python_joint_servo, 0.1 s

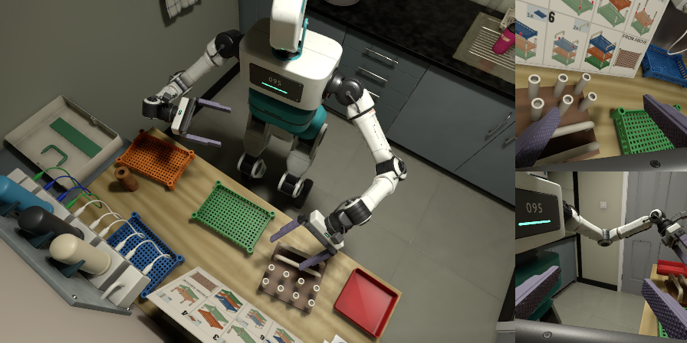R joints 25 39 -9 110 -50 89 -48, 339 -103 262, -29 95 -12, 95 27 -14, 128. L joints 38 53 -17 96 -102 70 23, 600 295 166, 59 -48 -65, -12 -85 52, 128. Torso joints 346. Base. Camera 862 312 1163, -42 -22 -88, -48 88 1
right.servo_j([0.437, 0.689, -0.155, 1.920, -0.872, 1.546, -0.839])
right.gripper.move(0.128)
left.servo_j([0.660, 0.918, -0.303, 1.683, -1.774, 1.228, 0.393])
left.gripper.move(0.128)
torso.move(0.346)
base.move(0.000, 0.000, 0.000)

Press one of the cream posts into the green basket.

right.servo_j([0.436, 0.689, -0.155, 1.919, -0.873, 1.546, -0.840])
left.servo_j([0.723, 0.945, -0.413, 1.696, -1.894, 1.219, 0.443])
